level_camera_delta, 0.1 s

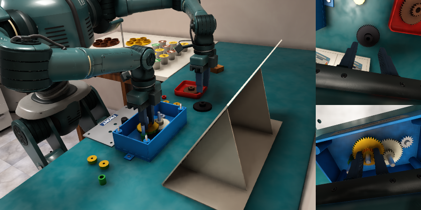R -61 436 677, -1 100 1, 54 0 84, 23. L 131 399 838, 0 100 0, 54 0 84, 44. Base. Camera 487, -3 49 87, 100 7 0

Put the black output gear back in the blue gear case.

R500499500500500500515 L500517499500500500500 B500500500
